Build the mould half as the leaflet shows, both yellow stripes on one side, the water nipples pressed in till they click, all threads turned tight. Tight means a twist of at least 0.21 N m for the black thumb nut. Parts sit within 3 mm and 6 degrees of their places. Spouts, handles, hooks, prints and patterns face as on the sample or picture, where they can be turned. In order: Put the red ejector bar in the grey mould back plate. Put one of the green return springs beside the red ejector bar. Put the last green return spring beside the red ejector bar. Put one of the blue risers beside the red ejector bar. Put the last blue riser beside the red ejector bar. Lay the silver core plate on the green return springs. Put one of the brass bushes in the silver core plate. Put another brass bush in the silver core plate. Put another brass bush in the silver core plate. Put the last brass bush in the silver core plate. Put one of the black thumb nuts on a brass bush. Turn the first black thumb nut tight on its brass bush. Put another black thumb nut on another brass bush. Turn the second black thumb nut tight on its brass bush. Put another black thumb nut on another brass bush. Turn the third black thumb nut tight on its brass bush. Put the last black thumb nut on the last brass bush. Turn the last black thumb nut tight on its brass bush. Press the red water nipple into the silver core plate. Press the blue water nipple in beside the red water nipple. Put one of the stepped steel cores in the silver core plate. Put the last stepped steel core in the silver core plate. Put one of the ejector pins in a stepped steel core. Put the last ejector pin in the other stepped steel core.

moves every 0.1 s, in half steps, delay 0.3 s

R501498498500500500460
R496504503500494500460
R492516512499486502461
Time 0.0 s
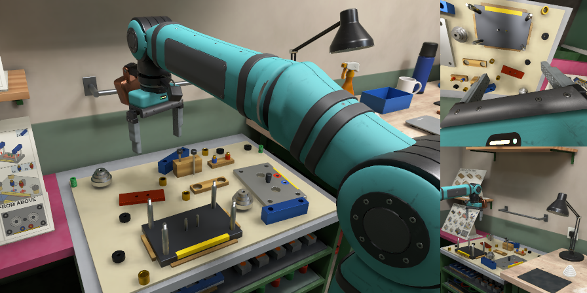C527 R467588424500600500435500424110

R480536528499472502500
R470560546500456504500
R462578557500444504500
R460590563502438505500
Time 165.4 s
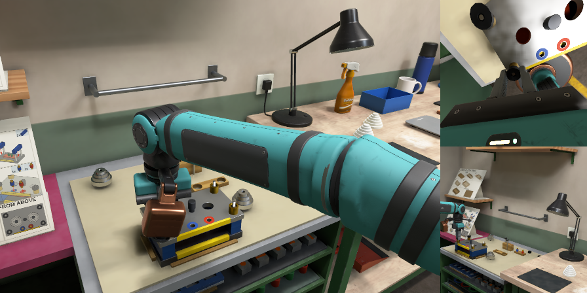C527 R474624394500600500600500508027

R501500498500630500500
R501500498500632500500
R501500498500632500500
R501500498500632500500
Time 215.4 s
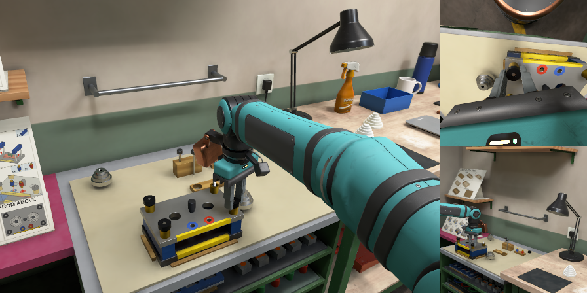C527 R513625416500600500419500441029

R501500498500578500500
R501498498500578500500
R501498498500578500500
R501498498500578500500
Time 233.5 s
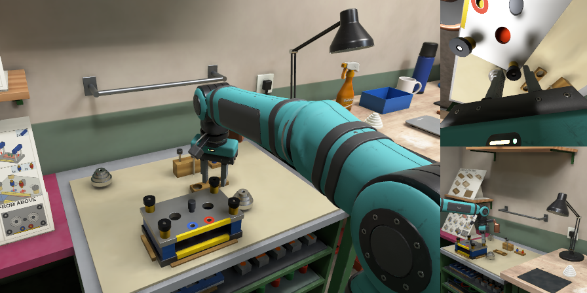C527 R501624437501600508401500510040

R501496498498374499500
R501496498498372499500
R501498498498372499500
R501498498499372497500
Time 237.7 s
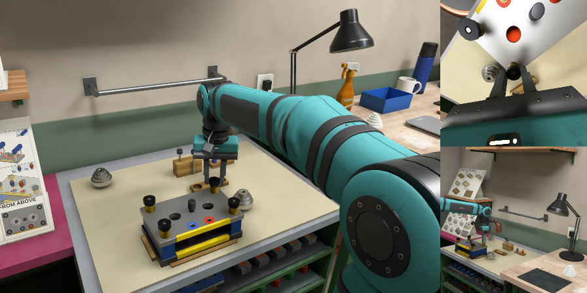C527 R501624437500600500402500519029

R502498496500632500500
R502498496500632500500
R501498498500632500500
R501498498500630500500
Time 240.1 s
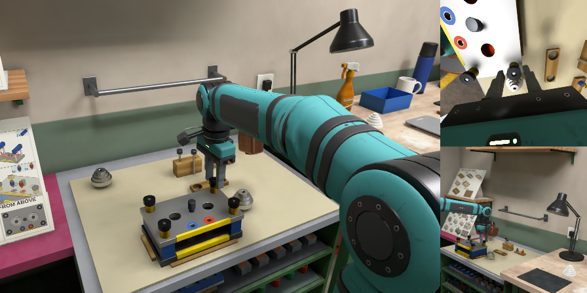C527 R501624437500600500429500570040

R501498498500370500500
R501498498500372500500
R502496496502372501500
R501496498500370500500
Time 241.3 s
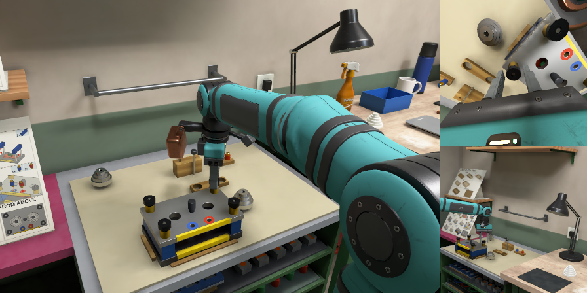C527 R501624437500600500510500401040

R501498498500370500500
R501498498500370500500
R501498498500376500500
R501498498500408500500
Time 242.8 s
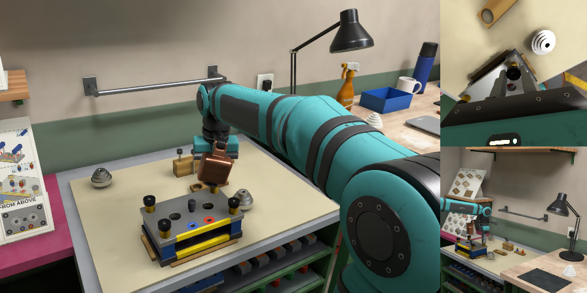C527 R501624437500600500599500511029

R501498498500630500500
R501498498500630500500
R501498498500630500500
R501498498500632500500
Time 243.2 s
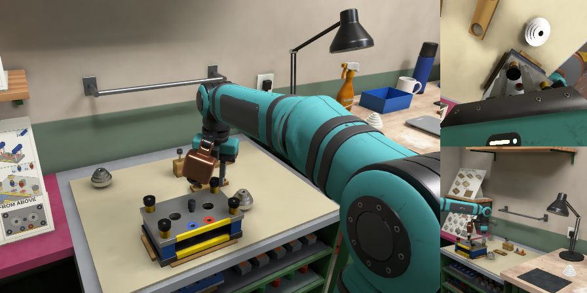C527 R501624437500600500590500457029

R502498496500632500500
R502498496500632500500
R502498496500632500500
R502498496500632500500
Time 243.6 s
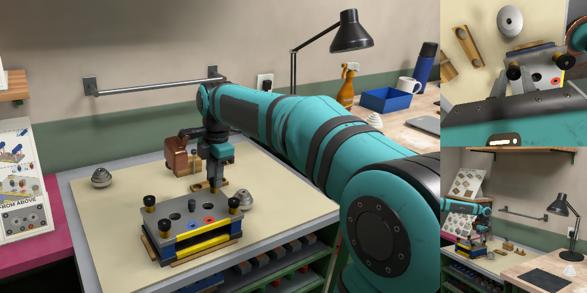C527 R501624437500600500530500405029

R502498496500632500500
R502498496500632500500
R502498496500632500500
R502498496500632500500
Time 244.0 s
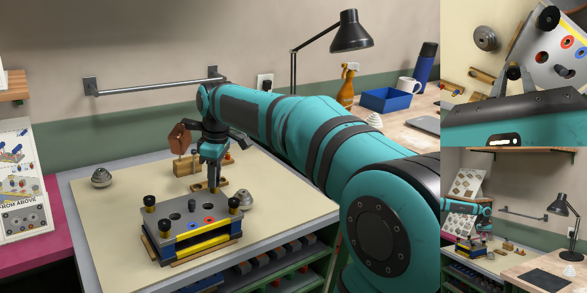C527 R501624437500600500450500413029

R502498496500630500500
R502498496500630500500
R502498496500632500500
R502498496500632500500
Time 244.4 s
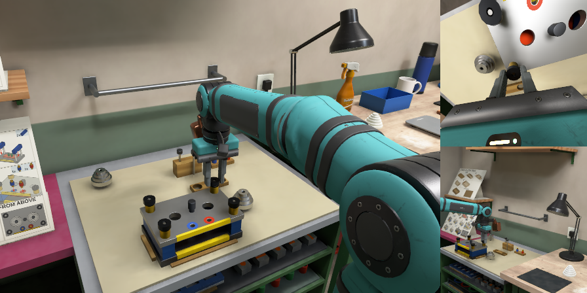C527 R501624437500600500402500478029

R502498496500632500500
R501498498500632500500
R501498498500632500500
R501498498500632500500
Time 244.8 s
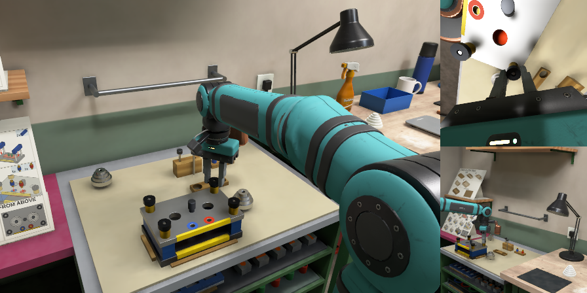C527 R501624437500600500418500557029

R501498498500632500500
R501498498500632500500
R501498498500632500500
R501498498500632500500
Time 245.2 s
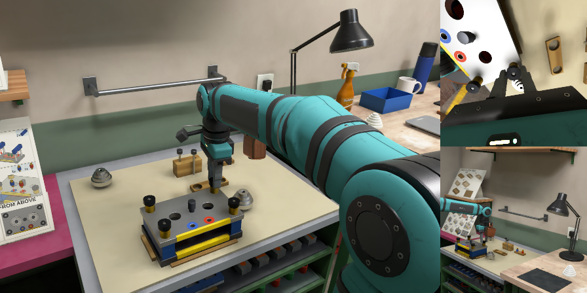C527 R501624437500600500487500599029

R501498498500624500511
R501498498500584500500
R501498498500542500500
hold
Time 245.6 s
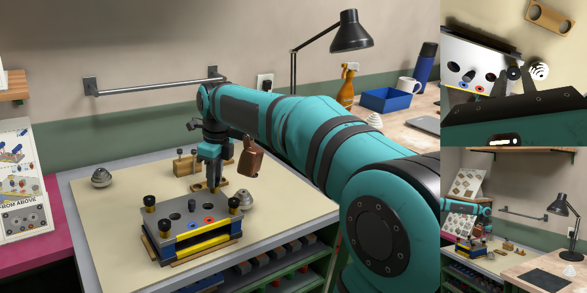C527 R501624437500600500564500577029

R501498498500494500500
R501498498500454500500
R501498498500410500500
R501498498500382500500
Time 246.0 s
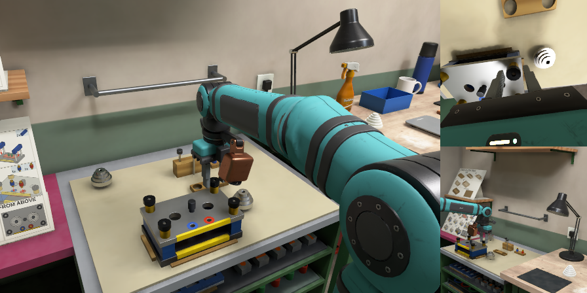C527 R501624437500600500583500556040

R502498496500372500500
R502498496500370500500
R501496498502370501500
R499496497502370501500
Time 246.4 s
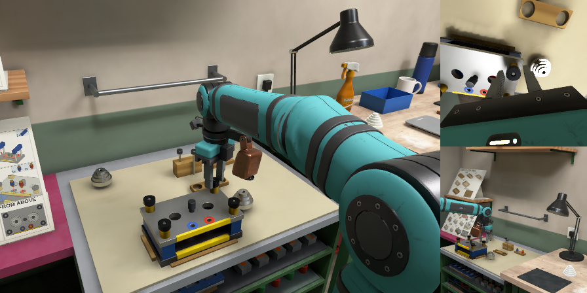C527 R501624437500600500542500591040

R499498497502370501500
R501498498500370500500
R501498498500370500500
R501498498500370500500
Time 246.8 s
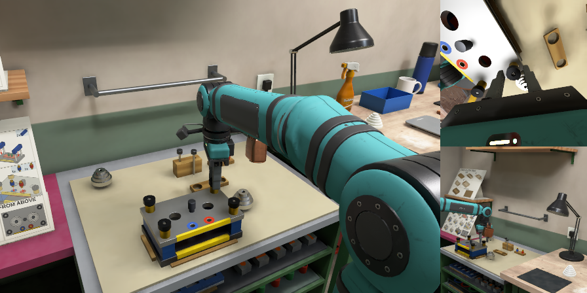C527 R501624437500600500462500593040

R502498496502370501500
R501498498502372501500
R501498498502372501500
R501498498500370500500
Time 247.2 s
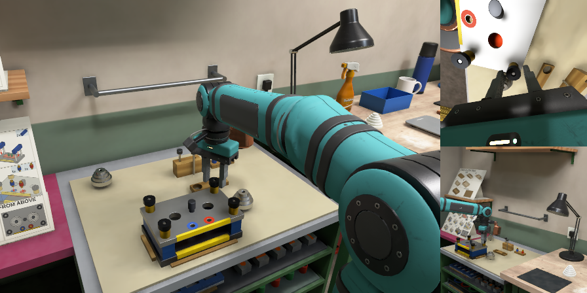C527 R501624437500600499407500536040

R501498498500370500500
R501496498500370500500
R501498498499370502500
R501498498499370502500
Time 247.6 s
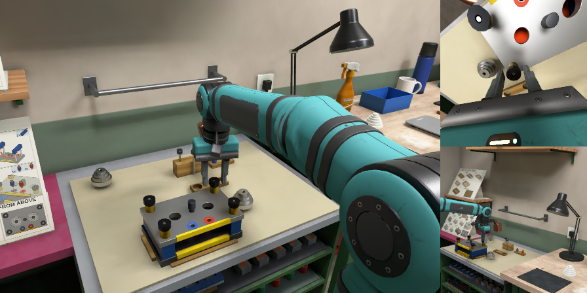C527 R501624437500600500410500457040

R501498498500372500500
R501498498500372500500
R501498498500370500500
R501498498500370500500
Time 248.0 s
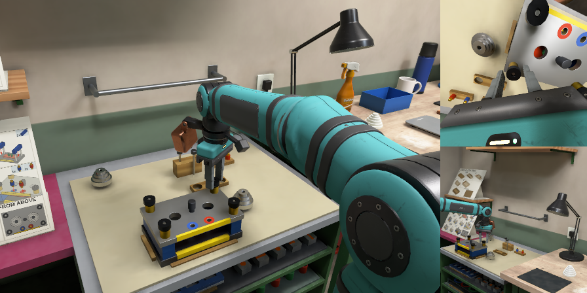C527 R501624437500600500470500405040

R501498498500370500500
R501496498500370500500
R501498498498370499500
R501498498498372499500
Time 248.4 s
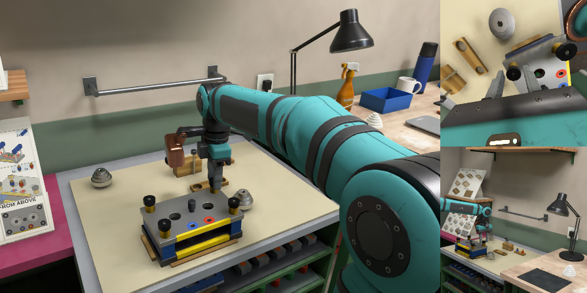C527 R501624437500600500549500413040

R501498498500378500500
R501498498500408500500
R501498498500442500460
R501498498500474500500
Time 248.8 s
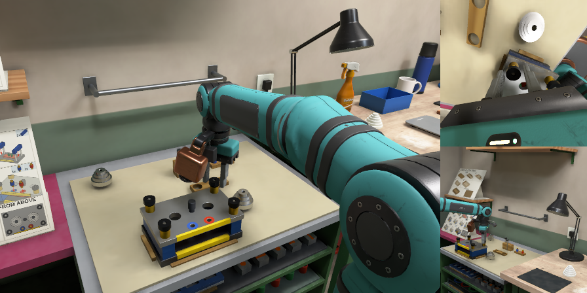C527 R501624437500600500597500475040

R501498498500490500500
hold
hold
R501498498500500500500
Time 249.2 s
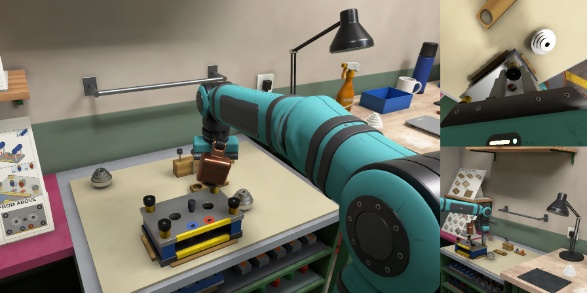C527 R501624437500600500599500511029

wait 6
R501498498500546500500
R501498498500592500500
R501498498500624500500
R501500498500630500500
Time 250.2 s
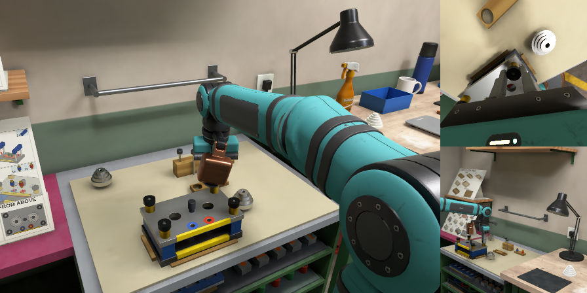C527 R501624437500600500600500504029

R501500498500630500500
R501500498500632500500
R501500498500632500500
R501500498500632500500
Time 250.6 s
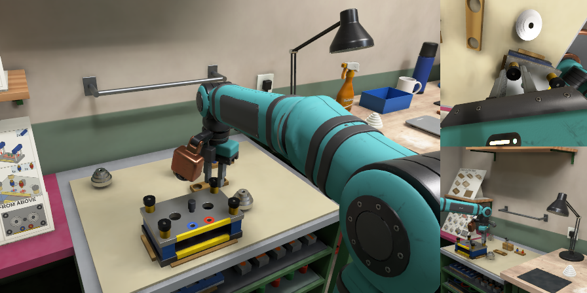C527 R501624437500600500573500432029

R501500498500632500500
R501500498500632500500
R501500498500632500500
R501500498500630500500
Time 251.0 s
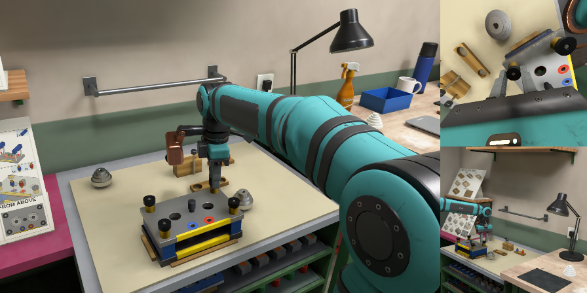C527 R501624437500600500499500400029

R501500498500630500500
R501500498500632500500
R501500498500632500500
R501500498500632500500
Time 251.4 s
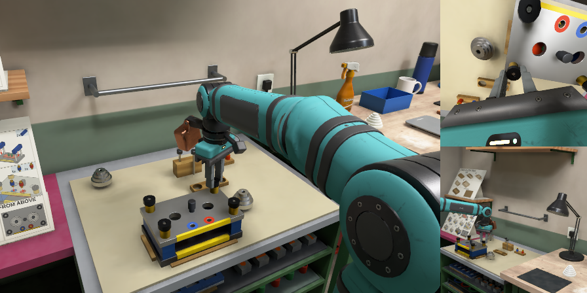C527 R501624437500600500426500432029

R501500498500632500500
R501500498500632500500
R501500498500632500500
R501500498500632500500
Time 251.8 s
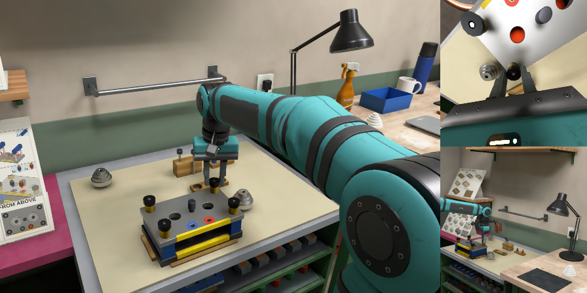C527 R501624437500600500400500509029

R501500498500632500500
R501500498500630500500
R501500498500630500500
R501500498500632500500
